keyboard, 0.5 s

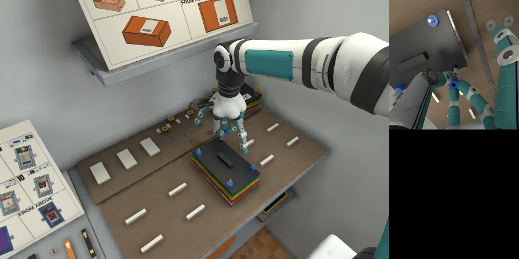R 89 515 513, 1 100 0, 65 0 76, 10, tips 0 -13 147, 89 -29 145, 7 10 147, -8 11 147, -89 -29 145. Base. Camera 648, -1 70 71, 100 1 0

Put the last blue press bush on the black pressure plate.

> a5 f8 w1 x10
